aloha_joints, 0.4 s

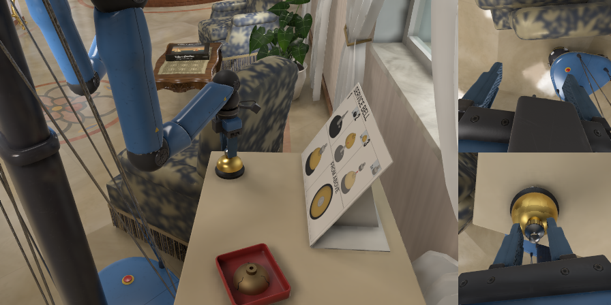R joints -11 -6 113 0 -107 -152, 389 -152 81, 0 0 -100, -29 -96 0, 37. L joints 42 10 104 0 -115 -42, 384 485 134, 0 0 -100, 0 -100 0, 94. Torso joints 745. Base. Camera -293 -934 738, 55 63 -54, 74 -67 -4
[0.725, 0.181, 1.818, 0.000, -1.999, -0.725, 1.00, -0.200, -0.099, 1.972, 0.004, -1.875, -2.648, 0.39, 0.745, 0.000, 0.000, 0.000]

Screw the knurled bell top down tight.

[0.725, 0.181, 1.818, 0.000, -1.999, -0.725, 1.00, -0.201, -0.097, 1.970, 0.004, -1.875, -2.642, 0.01, 0.745, 0.000, 0.000, 0.000]
